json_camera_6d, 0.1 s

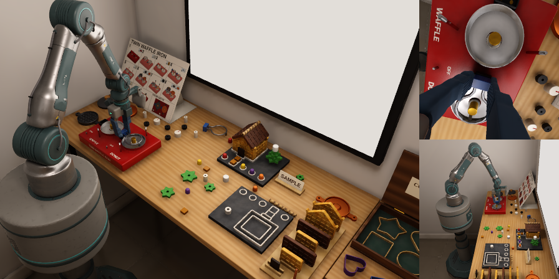R -366 -40 1733, 0 77 64, 65 -48 58, 31. Base. Camera 1139, 0 -77 -63
{"arm": {"position": [-0.366, -0.040, 1.733], "rotation": [-0.757, -0.413, 0.507, 0.654, -0.482, 0.583], "gripper": 0.031}, "base": [0.000, 0.000, 0.000]}

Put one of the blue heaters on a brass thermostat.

{"arm": {"position": [-0.366, -0.030, 1.740], "rotation": [-0.757, -0.413, 0.507, 0.654, -0.486, 0.580], "gripper": 0.018}, "base": [0.000, 0.000, 0.000]}
